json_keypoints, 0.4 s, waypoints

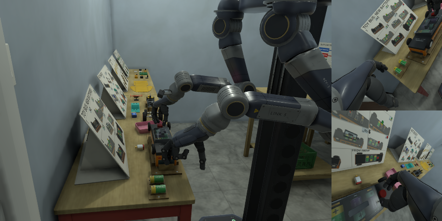R 379 -149 118, 0 0 -100, 62 -78 0, 29, tips 14 25 124, 24 68 125, 6 68 125, -10 41 62, -22 40 56. L 350 254 152, 0 0 -100, -91 42 0, 90, tips 15 5 124, 23 -99 126, 6 -100 125, -10 -40 66, -21 -39 60. Base. Camera 496 844 530, -13 -93 -34, -99 13 2
{"right": {"points": [378.5, -149.0, 237.7, 363.9, -130.4, 117.6, 394.1, -168.4, 117.8], "thumb": [14.5, 24.6, 124.4], "index": [23.5, 68.5, 125.3], "middle": [5.8, 68.0, 125.2], "ring": [-10.2, 41.3, 62.4], "little": [-21.9, 39.5, 56.3]}, "left": {"points": [350.6, 254.7, 272.4, 300.6, 277.2, 152.4, 400.0, 231.2, 152.3], "thumb": [15.1, 5.3, 124.1], "index": [23.5, -98.9, 125.7], "middle": [5.8, -99.5, 125.3], "ring": [-10.0, -39.7, 65.6], "little": [-21.4, -39.0, 59.5]}, "base": [0.0, 0.0, 0.000]}

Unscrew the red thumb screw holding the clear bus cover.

{"right": {"points": [379.8, -148.7, 233.9, 378.8, -124.8, 113.8, 380.7, -173.6, 114.0], "thumb": [14.6, 24.3, 124.4], "index": [23.3, 68.5, 125.3], "ring": [-10.2, 41.2, 65.2], "little": [-20.9, 39.5, 59.5]}, "left": {"points": [350.8, 255.0, 272.4, 300.7, 277.5, 152.4, 400.3, 231.3, 152.4], "thumb": [15.1, 5.4, 124.0], "index": [24.2, -99.6, 125.3], "middle": [5.9, -99.3, 125.3], "ring": [-10.1, -39.7, 65.6], "little": [-20.6, -39.2, 60.1]}, "base": [0.0, 0.1, 0.000]}
